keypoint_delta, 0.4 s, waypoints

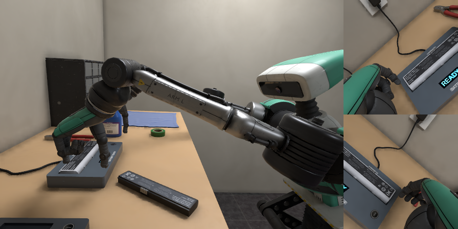R -194 207 656, -1 100 -9, -98 -3 -21, 74, tips 15 2 125, 21 91 126, 4 91 125, -12 92 122, -27 94 108. L -182 204 414, 2 100 8, 99 -1 -14, 50, tips 15 -2 124, 15 -91 125, 6 -44 75, -10 -40 66, -21 -39 59. Camera 278, 1 22 98, 100 -5 0

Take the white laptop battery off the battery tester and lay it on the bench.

R500500500t500500500i500500500m500499500r500500500l500500500 L497505500503500499494499500t500500500m499500500r500500500l500500500
